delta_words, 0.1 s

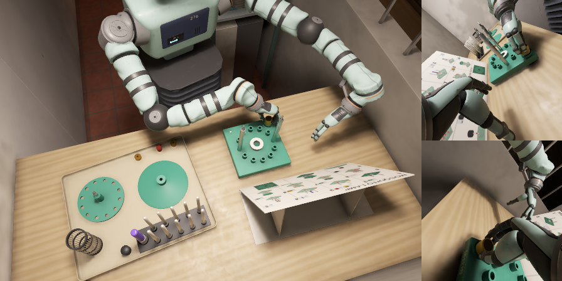R 213 937 581, 12 99 -2, 98 -12 -17, 22, tips 14 21 105, 21 55 106, 5 55 105. L 397 900 514, 0 100 0, 80 0 60, 81, tips 13 10 103, 18 -89 104, 3 -90 105. Base. Camera 1000, 0 89 46, 100 1 0

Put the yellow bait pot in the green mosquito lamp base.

R right 2 down 5 near 1 tipaway 1 tipleft 6 close 15t501508499i499494498m500498499 L right 0 B500500500
